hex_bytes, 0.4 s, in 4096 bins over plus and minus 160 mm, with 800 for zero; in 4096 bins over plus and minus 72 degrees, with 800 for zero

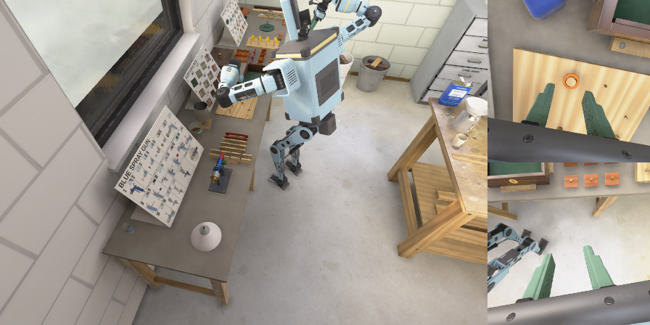R 488 917 1923, -33 94 2, 3 -1 100, 40. L -54 1208 1576, 0 100 0, 97 0 -26, 39. Base. Camera 2079, 0 79 61, 100 -1 0

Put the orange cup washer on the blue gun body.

800800800800800800A1F81C81E8FC800800800A4E800800800
